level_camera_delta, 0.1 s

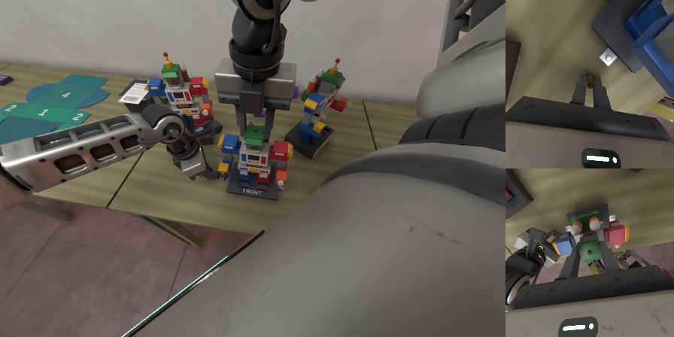R 5 246 249, 0 100 1, 99 0 -17, 37. L -129 435 269, 20 98 7, 34 0 -94, 14. Base. Head -36 57. Camera 452, 0 84 55, 100 0 0

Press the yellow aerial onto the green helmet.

R500507501499500500490 L500501501500500500486 B500500500
